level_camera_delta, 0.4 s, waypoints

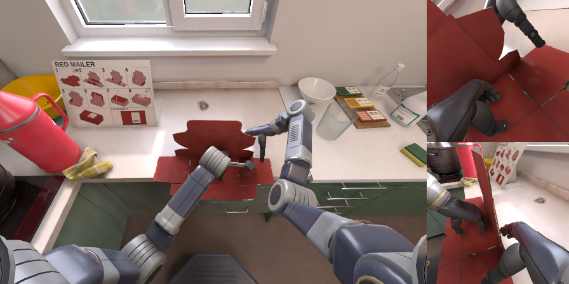R 141 595 410, -27 82 -50, -78 12 62, 96, tips 15 -12 123, 21 104 125, 4 107 125, -12 107 122, -28 105 102. L 31 646 351, -1 99 -11, -12 -11 -99, 46, tips 15 -16 125, 21 -76 125, 4 -78 125, -12 -78 122, -28 -80 109. Base. Head 0 52. Camera 1467, 0 79 62, 100 0 0

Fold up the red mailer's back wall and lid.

R496503509476522514500t500501500i500490502m500499500l500500500 L498515495495500502505t500500500i502494501m498496502r500500500 B500500500
